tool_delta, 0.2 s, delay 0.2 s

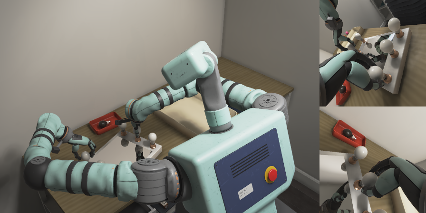R -132 904 1076, 0 100 0, -8 0 100, 34, tips 12 16 104, 19 63 105, 3 61 105. L -325 902 927, 0 100 0, -92 0 -38, 34, tips 13 -16 104, 18 -63 106, 3 -62 105. Base. Camera 995, -2 59 81, 100 4 0

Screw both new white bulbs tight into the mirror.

R500499499500501404511t500495500i500505500m500507500 L501501500499500403512t500506500i500495500m500494500 B500500500
